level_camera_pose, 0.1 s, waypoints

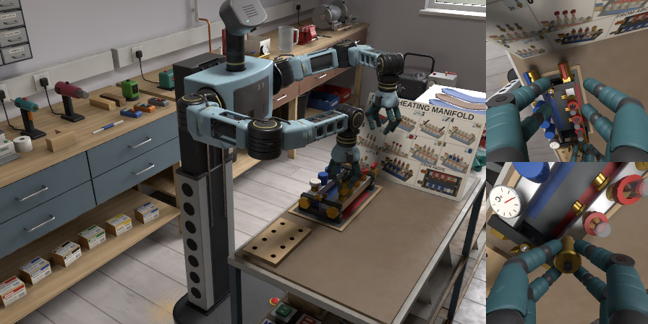R 299 757 1316, 0 100 -1, 100 0 8, 13, tips 19 -13 131, 19 16 132, -19 15 131, -19 -14 132. L 462 658 1515, 0 100 0, 62 0 -78, 37, tips 19 27 131, 19 -27 131, -19 -26 131, -19 27 131. Base. Camera 889, -1 46 89, 100 2 0
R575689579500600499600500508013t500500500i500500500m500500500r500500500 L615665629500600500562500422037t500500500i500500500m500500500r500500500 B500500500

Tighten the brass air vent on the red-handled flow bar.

R575689579500600499597500525000t500503498i500493497m500495497r500507496 L615665629499600500562500422037
